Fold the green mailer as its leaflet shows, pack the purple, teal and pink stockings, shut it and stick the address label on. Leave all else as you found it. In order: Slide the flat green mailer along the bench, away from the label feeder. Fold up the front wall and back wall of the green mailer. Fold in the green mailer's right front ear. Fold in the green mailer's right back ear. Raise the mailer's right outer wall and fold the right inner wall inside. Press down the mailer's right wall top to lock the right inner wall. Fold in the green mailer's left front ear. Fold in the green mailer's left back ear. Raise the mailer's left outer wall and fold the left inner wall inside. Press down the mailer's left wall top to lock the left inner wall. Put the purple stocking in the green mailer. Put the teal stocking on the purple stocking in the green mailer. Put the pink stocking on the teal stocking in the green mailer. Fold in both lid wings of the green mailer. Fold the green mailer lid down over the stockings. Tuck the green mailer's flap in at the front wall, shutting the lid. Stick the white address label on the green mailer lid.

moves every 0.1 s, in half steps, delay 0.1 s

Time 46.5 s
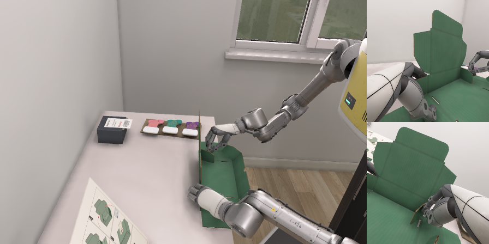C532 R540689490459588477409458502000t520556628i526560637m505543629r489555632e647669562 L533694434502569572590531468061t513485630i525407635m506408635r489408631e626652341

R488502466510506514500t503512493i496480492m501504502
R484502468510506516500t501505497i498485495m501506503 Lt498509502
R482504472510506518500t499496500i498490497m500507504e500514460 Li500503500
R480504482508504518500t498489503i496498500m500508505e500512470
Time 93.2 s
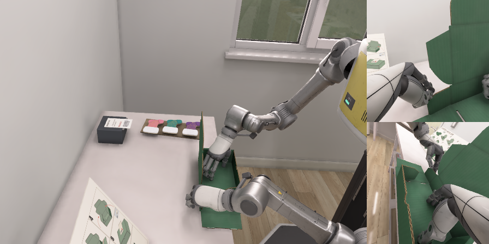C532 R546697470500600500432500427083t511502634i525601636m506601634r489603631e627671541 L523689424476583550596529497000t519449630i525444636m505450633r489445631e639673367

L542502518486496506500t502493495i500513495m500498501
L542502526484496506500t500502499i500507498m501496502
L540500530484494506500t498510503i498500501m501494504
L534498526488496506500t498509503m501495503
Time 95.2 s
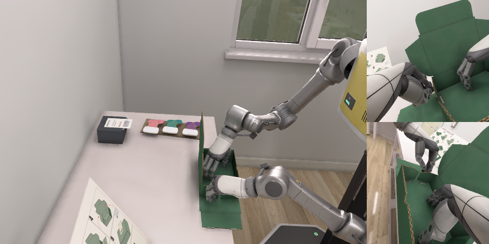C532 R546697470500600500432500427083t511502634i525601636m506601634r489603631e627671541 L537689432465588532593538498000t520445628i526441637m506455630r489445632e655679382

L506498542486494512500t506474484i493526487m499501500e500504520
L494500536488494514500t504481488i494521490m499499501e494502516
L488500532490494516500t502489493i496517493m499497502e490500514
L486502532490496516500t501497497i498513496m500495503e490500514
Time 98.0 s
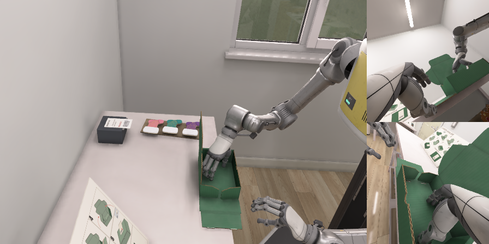C532 R546697470500600500432500427083t511502634i525601636m506601634r489603631e627671541 L574692413417539540537592487054t513485634i525414635m506414636r489414632e705673394

L488570500504478520500e456516530
L488570500504478520500e450516515
L490550500502484514500e460512508
L494522500
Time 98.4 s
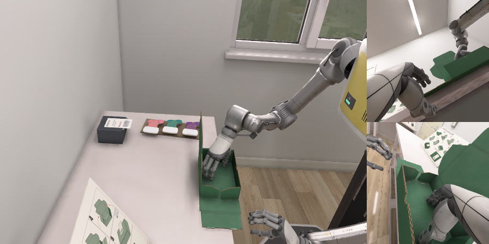C532 R546697470500600500432500427083t511502634i525601636m506601634r489603631e627671541 L572706412406523527522597496054t513485634i525414635m506414636r489414632e695677403

hold
hold
L486520500
L470538502
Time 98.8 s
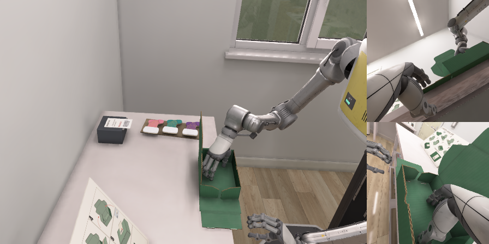C532 R546697470500600500432500427083t511502634i525601636m506601634r489603631e627671541 L571709412405520524520598496054t513485634i525414635m506414636r489414632e693677403

L454528503
L446504503500502496500
L456464505502508484500
L476432510502514472500
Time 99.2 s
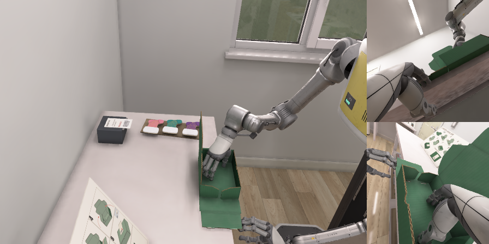C532 R546697470500600500432500427083t511502634i525601636m506601634r489603631e627671541 L563714413406521525521598497054t513485634i525414635m506414636r489414632e683680402

L494424516500510468500
L504432520498502470500
L506438522498498470500i500498500
L506440522500498470500
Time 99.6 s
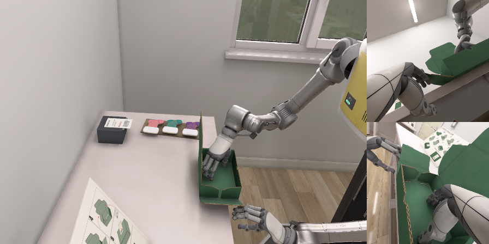C532 R546697470500600500432500427083t511502634i525601636m506601634r489603631e627671541 L560701416414541531541591495054t513485634i525416635m506414636r489414632e693677398

L506450520500502474500i500497500
L504464520498506476500
L502472520500510476500
L500472522500510476500
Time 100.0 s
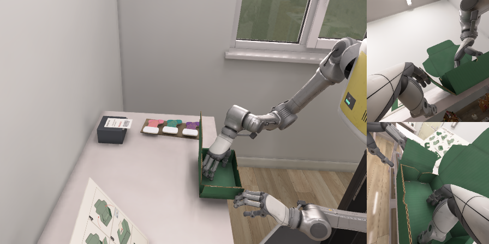C532 R546697470500600500432500427083t511502634i525601636m506601634r489603631e627671541 L562691420425558531559580493054t513485634i525414635m506414636r489414632e698675392

L500472522500510476500
L500472522498510476500
L496476520492516478500
L492480518488524480500
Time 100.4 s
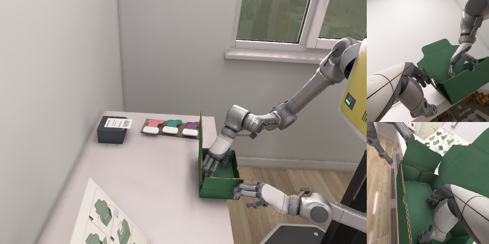C532 R546697470500600500432500427083t511502634i525601636m506601634r489603631e627671541 L563685425439570536572568488055t513485634i524414635m506414636r489414632e692675375

L490482516486526482500
L490482516486526482500
L490480518486526482500
L488482518486528482500i501498501
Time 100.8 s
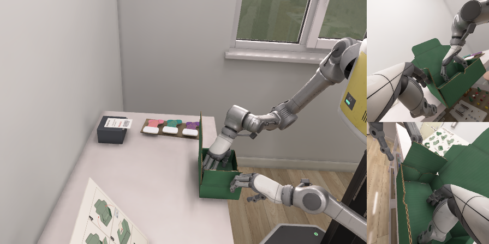C532 R546697470499600500432500427083t511502634i525601636m506601634r489603631e627671541 L562682429458583537577554466054t513485634i524414635m506414636r489414632e667666346

L486490520484528484500
L486498524482528488500
L486504526480528490500
L486506526480528490500i503494500
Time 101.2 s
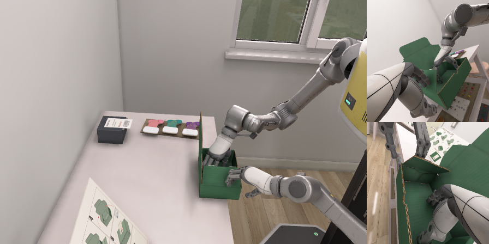C532 R546697470499600500432500427083t510501634i525600636m506601634r489603631e627671541 L560680432472590534574543448053t513485634i524417636m506414636r489414632e649656336

L484506526482528490500i502494500
L484506524482528490500i502496500
L484510518484528492500
L484514510486526492500i500500499
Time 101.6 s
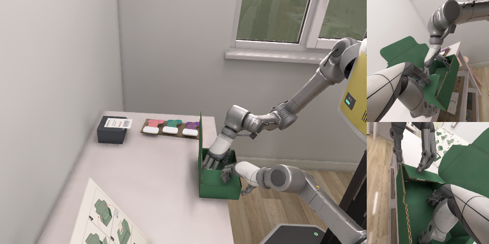C532 R546697470499600500432500427083t511501634i525601636m506601634r489603631e627671541 L558682437484596525564529429056t513485634i526411636m506414635r489414632e628644332

L486518506488524492500i498503500
L486518506488522492500m500497501
L484518506488522492500i499502500e432444509
L484518504486522492500t500498500i500501500m500501501r500502500
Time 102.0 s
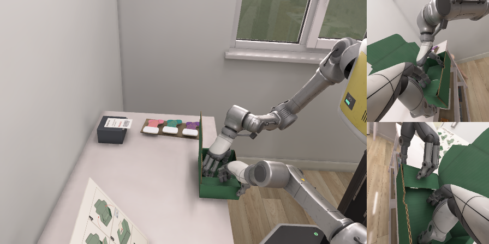C532 R546697470499600500432500427083t511502634i525601636m506601634r489603631e627671541 L555685438493598518551519416055t513485634i525413636m507414635r489414632e613633332

L486518502484522494500t501495500i500504500m500501500r499500500
L488516502486520494500t501495500i500505500r499500500
L494510502490512496500t501495500i500505500
L498504502496504498500t501496500i500505500
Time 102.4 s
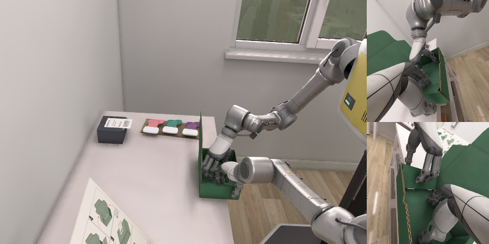C532 R546697470500600500432500427083t511502634i525601636m506601634r489603631e627671541 L552688438499600509537508407049t513481634i525417636m507414636r489412631e601622335

Lt501496500i500506500
Lt501496500i500506500
L500502502t501496500i500501500
L496508502494508498500t501496500
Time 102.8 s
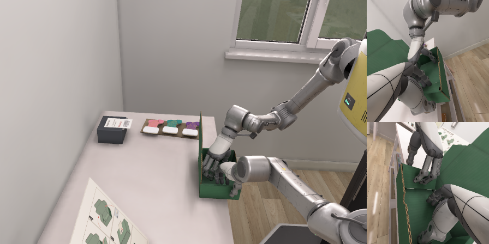C532 R546697470500600500432500427083t511502634i525601636m506601634r489603631e627671541 L552688438499600507535507407042t514476634i525422636m507413636r488412631e600621335

L492512504488516498500t501496500
L490514504484520498500t501496500
L490516504482522498500t501497500
L490510502482522498500t501497500
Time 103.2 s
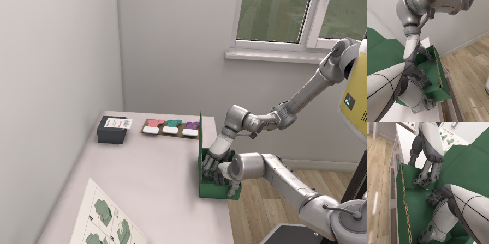C532 R546697470500600500432500427083t511502634i525601636m506601634r489603631e627671541 L551690439500600500526500403037t515471634i525422636m507414635r488413631e594617339

L488504500482522496500t501497500
L488500498480522496500
L488498500482522498500t500498500
L490498500488514500500t500498500
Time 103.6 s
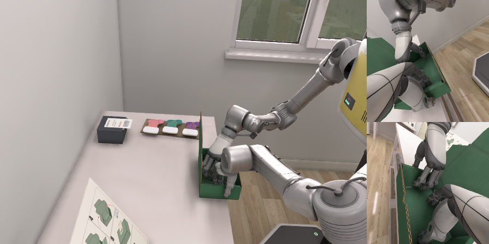C532 R546697470500600500432500427083t511502634i525601636m506601634r489603631e627671541 L549692438501599486509486401034t516468634i525421636m507414636r488413631e585611346

L496500502494506500500t500498500
Lt500497500
L498500502
Lt500497500
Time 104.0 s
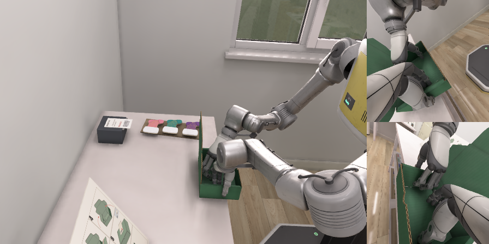C532 R546697470500600500432500427083t511502634i525601636m506601634r489603631e627671541 L548691438500598481502481402032t516465634i525420636m507414636r488413631e582609349

Lt500494498i499507499m500503500r500501500
L500502502t500493497m500503499
Lt501491497i499508498m500504499
Lt501490497r500502500
Lt501489497i499507499
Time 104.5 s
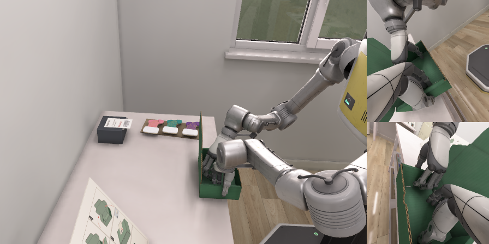C532 R546697470500600500432500427083t511502634i525601636m506601634r489603631e627671541 L547692438500598481502481402028t516464634i525423635m507417635r488413631e582609349

Lt501488496m500501500r500502500
Lt501487496i499507499m500501500r500502500
L500498502t501486496m500501500r500502500
L500498500t501486495i500507498r500503500
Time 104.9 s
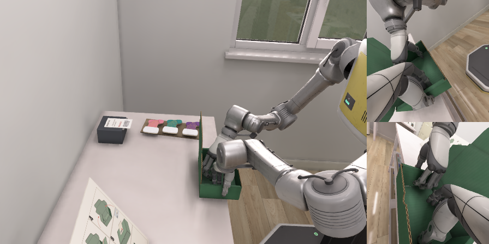C532 R546697470500600500432500427083t511502634i525601636m506601634r489603631e627671541 L547692438500598481502481402024t516463633i524425635m507419635r488416631e582609349

L500500500t501485495i500508498m500502500
L500500498t500484495i499509498r500503499
L500500496t500484495i499510498m500502500r500503499
L500500496t500483494i499512497m500502499
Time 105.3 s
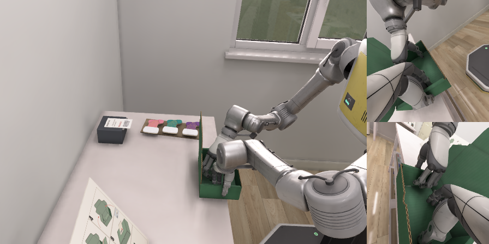C532 R546697470500600500432500427083t511502634i525601636m506601634r489603631e627671541 L547692437500598481502481402021t517460633i525424635m507421635r488420631e583609349

L500502494t500483493i499514496m500503499r500502500
L500502494t500482493i498516496r500502500
L500502492t500482493m500504499r500502500
L500502490t500481493i498518496r500502500
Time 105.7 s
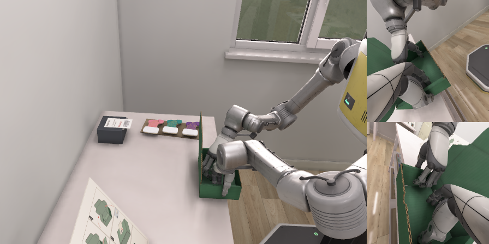C532 R546697470500600500432500427083t511502634i525601636m506601634r489603631e627671541 L547692437500598481502481402020t517459633i525423635m507421634r488422631e583609348

L500502490t500481492m500505499r500503500
L500504490t500481492i498520495m500506499
L500504488t500481491i498521494r500504499
L502504486t500480491m500507498
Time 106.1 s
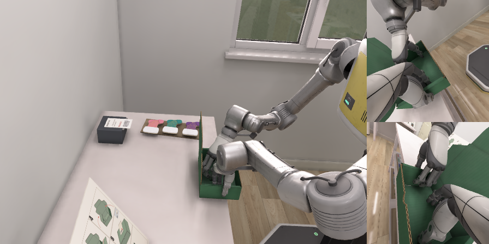C532 R546697470500600500432500427083t511502634i525601636m506602634r489603631e627671541 L547692436500598482502482402019t517457633i525422636m507420635r488422631e584608347

Lt499480491i498523494m500508498
Lt499479490i498523493
Lt499478490i498524493m499509498
Lt499477489m499509497r500505499
Lt499477489i497525493
L500502486500498500500t499476488i497525492m500510497
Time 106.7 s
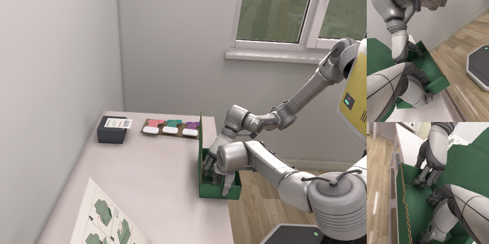C532 R546697470500600500432500427083t511502634i525602636m506602634r489603631e627671541 L547692436500598482502482402019t518456632i526422636m506420635r488422631e584608347

L500500486502498500500t499475488i497526492
L500496486502498500500t499474487i498527492m500511497
L500494488502498500500t499474487i498527491r500506499
L500494490502500500500t499474487i497528491
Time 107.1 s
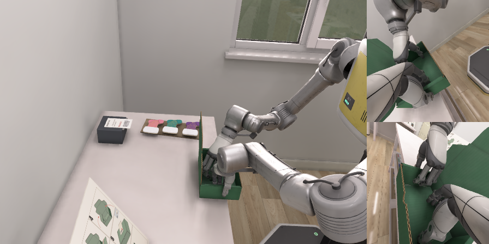C532 R546697470500600500432500427083t511502634i525602636m507602634r489603631e627671541 L547691435500599485503485401018t518455632i525422636m507420634r488422631e585609346

L500496492t499473486
L500496492t499473485i497529490m499511496r501507498
Lt499471484i497530489m499512496
Lt499472485r500507498
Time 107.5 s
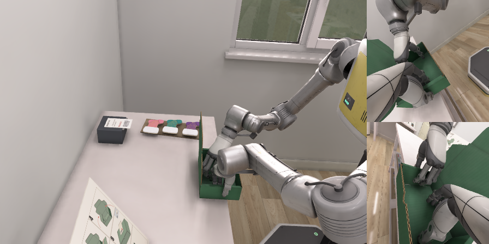C532 R546697470500600500432500427083t511502634i525602636m507602634r489603631e627671541 L547692435500599487502487401015t518454632i525423636m507422634r489423631e586609345

Lt499473485r500506499
Lt498474486i497524491m500506499r500503500
L500494500t498475486r500502500
Lt498475486i498523491m500505499r500503500
R504516506 L500498500494498500500t497474486i498524491m500506498
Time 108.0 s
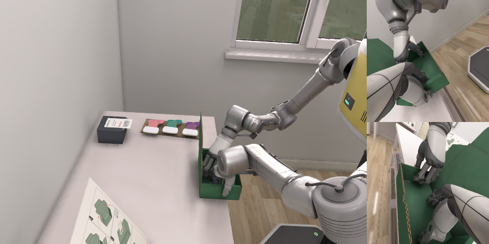C532 R546697470500600500432500427083t511502634i525601636m507602634r489603631e627671541 L547692434500599486503486401004t519450631i524430634m506428633r489427630e586609345

R502508504 L498502500490498500500t497474486
R482506500 L482502496490500500500t497474485m500506498r500504499
R460506494t500498500i499500500m500500501 L462502490t497473485m500506498
R448506493i500501500 L448504487498498500500t497472485
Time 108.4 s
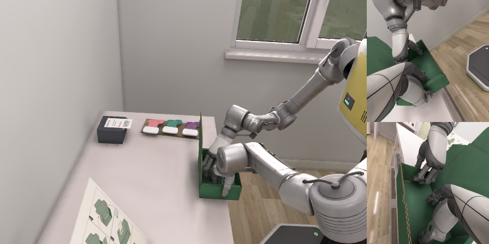C532 R545696470500600501432501427084t510501634i525602636m507601634r489603631e626671540 L546692434500598482503482402004t519451631i526431634m506429633r489428630e584608347

R448506493 L448502487t497472485i496522492
R466506496502500496500m499503502r499501500 L466502492t497472485
R486506500 Lt497471484
Rm498503502r498501500 Lt497471484m499506498
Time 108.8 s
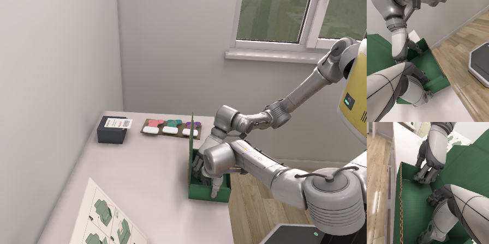C532 R535696468501600501432501426086t510500634i525603636m507601634r490603631e618668538 L537692432501598482504482402004t518452632i525433634m507430632r489428630e582607350

R498508502 L498504498t496471484
Rm498504502 Lt496471484
Lt496471484m500506498r500504499
Rm498505502 Lt496471484 B506494500
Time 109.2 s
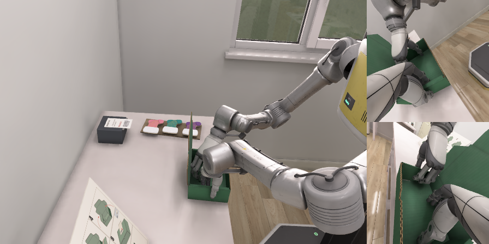C532 R535696468500600501433501426086t510500634i525603636m507601635r489602632e618667538 L536692432501598482504482402004t518452632i525433635m506430632r489428630e582607350

Rm498506501r499502499 Lt496471484 B517484500
Lt496471484 B528474500
Lt496470484r500504499 B533469499
Lt496470484r500504499 B531470499
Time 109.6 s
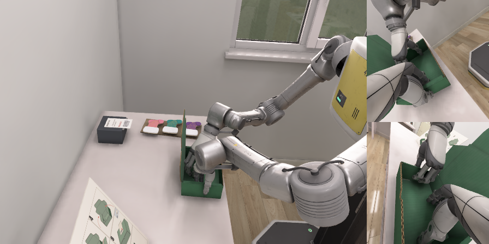C532 R525696477500600501433501426089t510500634i525603636m506607635r488604631e607667547 L526692441501598481504481402004t518453632i525434634m506431632r489430630e572607360

Rm499498501 Lt496469483 B523478500
Rm499497501 Lt496468483i497519492
Rm500495501 L506502496t496468483
Rm500494501r500500501 Lt496468483
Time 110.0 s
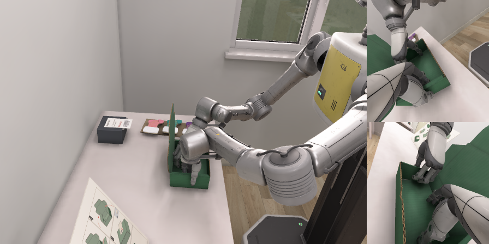C532 R518697484500600500432500426090t510499634i525603636m505608635r488604631e602667553 L520692448501598481504481402004t518453632i524433634m506431632r489430630e566607365

R506506498504500496500m501493501 Lt496469483i498521491m500506498r500504499
Rm502493501r501499500 Lt496470484i498523491
Lt496470484i498522491
Rm501493501 Lt496470484
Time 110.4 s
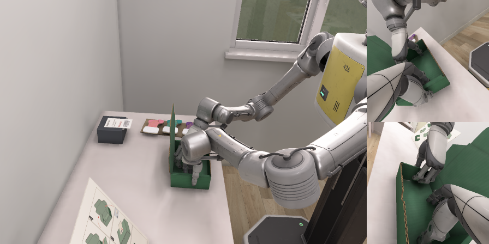C532 R519696483500600500432500427089t510499634i525603636m506606635r489603631e602667553 L520692447501598481504481402004t518452632i526433635m507431632r489430630e566607365

Lt496470483i497521492
Rm501492501 Lt496469483i496521492
Rm501492501 Lt496469483
R502498500500500500500m501491501 L502498500500500500500t497477488i497516494m500505498
Lt498492497i500506499m500502500r500501500
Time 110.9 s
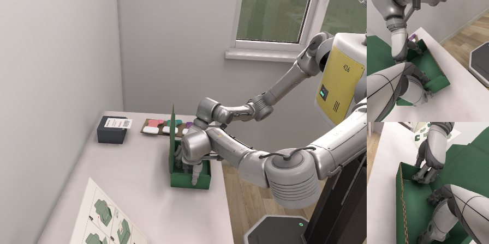C532 R519696483500600500432500427088t510499634i525603636m506604635r489603631e602667553 L520692447501598482504482402004t518452632i525433635m507430633r489430630e566607365

R500500502m501494501 Lt500501500i501500500m500499500r500499500
Rm500497501 L502500502i501499500
Rm500499501 Lr500499500
Rm499500500 Lt500500499i500499500m500499500r500499500
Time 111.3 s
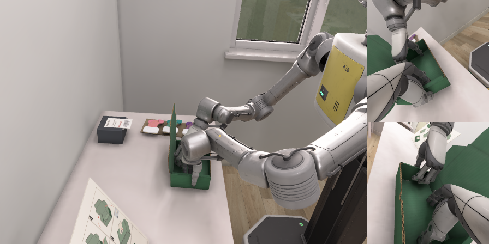C532 R519696483499600500432500427085t510499634i525603636m507598636r489603631e602668553 L520692447501598482504482402008t518455633i527431635m507429633r489428630e566607365

Rm499502500 Lt500502500i500497500m500497500r500497500
Rm499503500 Lt498511501i499493500m500491501r500492500
Rm499503500 Lt497520502i499489500m500487502r500489501
Rm500503500 Lt497521501i499489500m500486502r500488501
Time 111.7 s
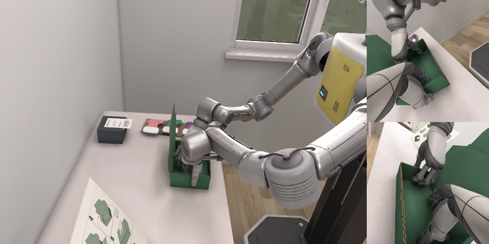C532 R519696483499600500432500427085t510499634i525603636m507599636r489603631e602668553 L520692447501598482504482402021t517461633i526426635m507422634r489422630e566607365

Rm500504500 Lt497517500i499489500m500488501r499489501
Lt498512500i499492500m500491500r499491500
Rm500503500 Li499496500r500495500
Rm500503500 L502498500m500499500r500499500
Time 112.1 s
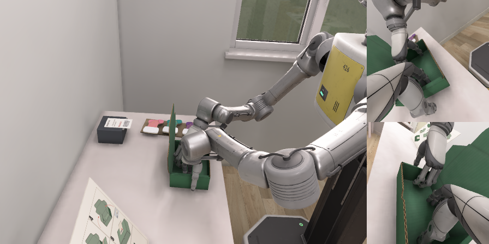C532 R519696483500600500432500427087t510499634i525603636m507602635r489603631e602668553 L520692447501598482504482402056t513483634i525412635m507407635r488408631e566607365

R502492502 L502492500i500501500m500501500r500502500
R504456504500508500500 L502464496508504500500m500502500r500503500
R504416506500514500500 L502434492516508500500m500503500r500503500
R508396506500516500500m500499500 L502424484520510500500r500503500
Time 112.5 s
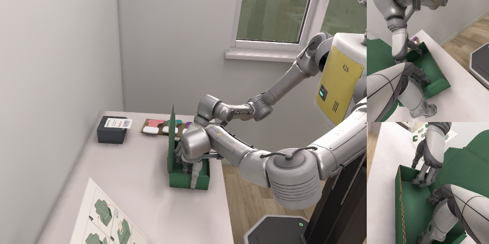C532 R519688484500600500428500430088t510499634i525603636m507604635r489603631e601667553 L520685446500599487501487401058t513485634i525413635m507409635r489410631e568604361

R508400510500518500500 L502434478520510500500m500503500
R506434532500524498500 L500468472516506500500m500503500
R507470552500530498500m500499500 L500500470512502498500m500503500
R507488564500534500500 L500510480
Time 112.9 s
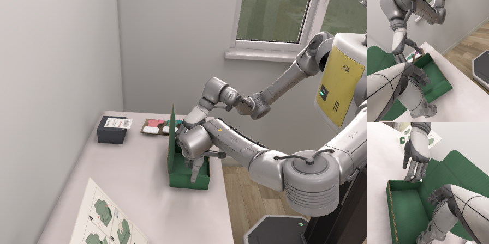C532 R520674490500600500417500444087t510499634i525603636m507603635r489603631e599666553 L520677441500600499496499400056t513485634i525413635m507412635r489412631e572602354

R509490564500534500500
R509490564500534500500
R507492560502532500500
R504496538502520500500
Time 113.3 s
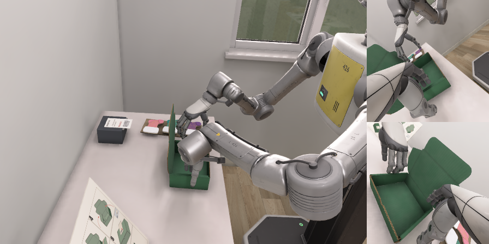C532 R521672502500600499407499463087t510499634i525603636m507603635r489603631e604668555 L520678440500600500497500400055t513485634i525413635m507413635r489412631e573602354

R502498514
R502498502
hold
R502498500500500500500
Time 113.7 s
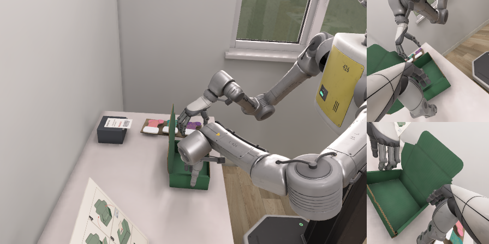C532 R522672505500600500405500469087t510499634i525603636m507603635r489603631e605668556 L520678440500600500497500400055t513485634i525413635m507413635r489412631e573602354

hold
R504498502 L504498502
R504496502
R504496502 L504498500
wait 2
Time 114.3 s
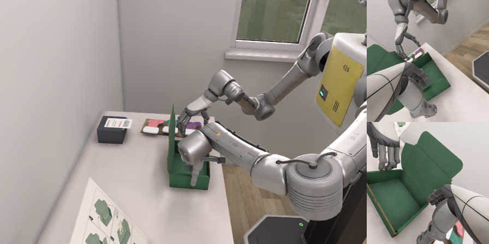C532 R522671505500600500405500469087t510499634i525603636m507603635r489603631e605668556 L520678440500600500497500400055t513485634i525413635m507413635r489412631e573602354

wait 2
Rt500498500i500502500m500501500r499494500
Rt499495500i500506500m500505500r499470494
Rt499492499i500508499m500508500r499446470
Rt499493499i500506499m500508500r500452450
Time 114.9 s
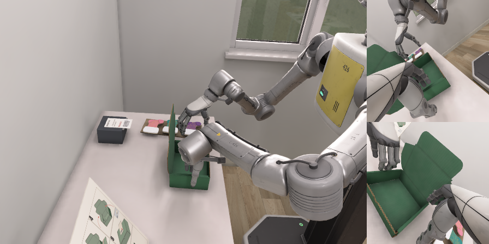C532 R522671505500600500405500469098t509494634i525609635m507608635r489568621e605668556 L520678440500600500497500400055t513485634i525413635m507413635r489412631e573602354

Rr500475455
Rr501494473
hold
Rr501500495
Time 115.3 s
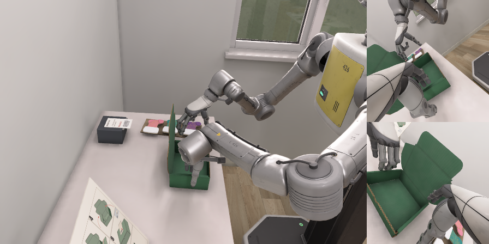C532 R522671505500600500405500469104t509490633i525612635m507612635r489543575e605668556 L520678440500600500497500400055t513485634i525413635m507413635r489412631e573602354

L502500502
L498506502500504500500
L496516500
L496526500
